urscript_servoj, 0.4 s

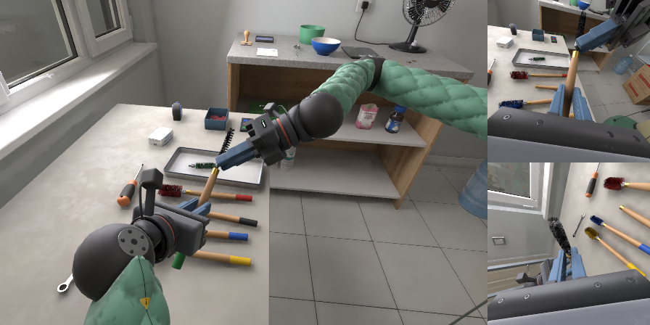R joints 90 52 -84 125 -141 60 -46, 794 -120 252, 83 30 -47, -28 -50 -82, 11. L joints 74 34 -68 91 -52 59 -57, 821 -35 201, -16 -90 -41, -98 18 0, 17. Torso joints 501. Camera 680 308 577, 14 -79 -59, -98 -20 4
servoj([1.5668, 0.9113, -1.4665, 2.1831, -2.4611, 1.0553, -0.8066]) # right
rq_move(230) # right
servoj([1.2833, 0.6004, -1.1801, 1.5961, -0.9145, 1.0333, -0.9958]) # left
rq_move(216) # left
set_torso([0.501])

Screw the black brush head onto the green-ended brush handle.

servoj([1.5653, 0.9032, -1.4649, 2.1809, -2.4588, 1.0669, -0.7958]) # right
rq_move(255) # right
rq_move(255) # left
